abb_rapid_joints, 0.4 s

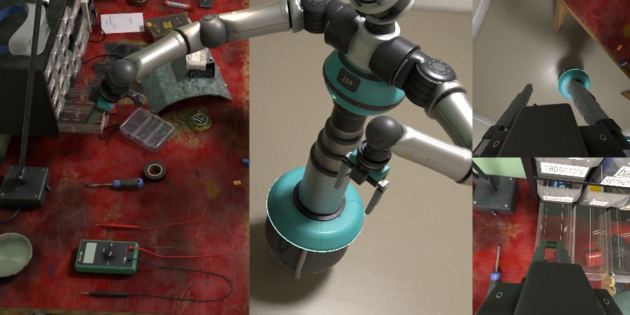R joints 72 40 -66 40 51 -66 48, 598 -466 95, 35 -35 -87, -71 -71 0, 22. L joints 99 65 -80 120 103 -104 57, 331 230 246, 0 0 -100, 0 -100 0, 80. Torso joints 194. Camera 1071 483 1274, -47 -39 -79, -72 69 8
T_ROB_R: MoveAbsJ [72.4,40.2,-66.3,40.1,50.6,-66.3,47.6], vmax, fine, tool0;
T_ROB_R: g_MoveTo 21.7;
T_ROB_L: MoveAbsJ [98.8,65.1,-79.5,119.7,102.8,-103.8,56.5], vmax, fine, tool0;
T_ROB_L: g_MoveTo 80.0;
Set_torso [193.5];

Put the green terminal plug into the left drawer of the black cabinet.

T_ROB_R: MoveAbsJ [72.3,40.1,-66.4,39.9,50.7,-66.1,47.6], vmax, fine, tool0;
T_ROB_R: g_MoveTo 34.2;
